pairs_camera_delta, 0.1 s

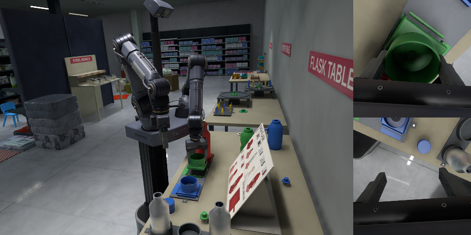R -54 97 971, 7 95 30, 20 28 -94, 90. L 111 230 1261, 7 95 31, -98 12 -16, 80. Base. Camera 690, -6 -95 -30

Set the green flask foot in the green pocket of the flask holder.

R: position x=+0 y=+0 z=+0 | L: position x=-3 y=+13 z=+5 rotation rx=-0.2 ry=+0.0 rz=+0.1 grip=-6 | base forward=+0 left=+0 turn_left=+0.0
